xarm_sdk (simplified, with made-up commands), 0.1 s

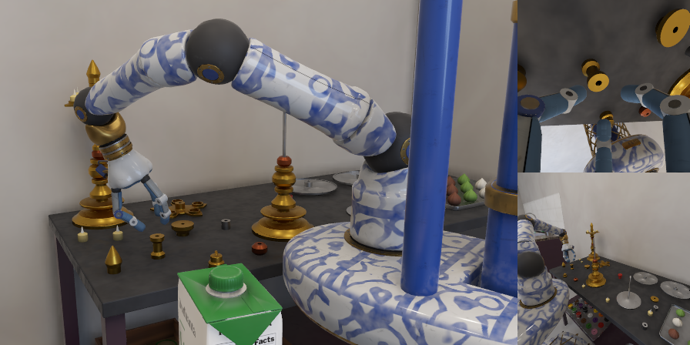R 500 168 89, -20 -35 -92, -44 -80 40, 44, tips 0 -30 147, 26 15 147, -26 15 147. Base. Camera -339 850 443, 62 -75 -24, -77 -64 0
arm.set_servo_cartesian([499.8, 168.2, 89.2, 156.4, 0.6, -29.1])
arm.set_gripper_position(264)
arm.move_thumb(0.0, -30.0, 146.8)
arm.move_index(26.1, 14.8, 146.5)
arm.move_middle(-25.9, 15.2, 146.9)
base.move(0.0, 0.0, 0.0)

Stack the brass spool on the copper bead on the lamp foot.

arm.set_servo_cartesian([502.1, 170.0, 87.6, 156.9, 0.5, -29.6])
arm.set_gripper_position(263)
arm.move_index(26.0, 14.8, 146.6)
arm.move_middle(-25.8, 15.2, 147.0)
base.move(-0.1, 0.0, 0.0)
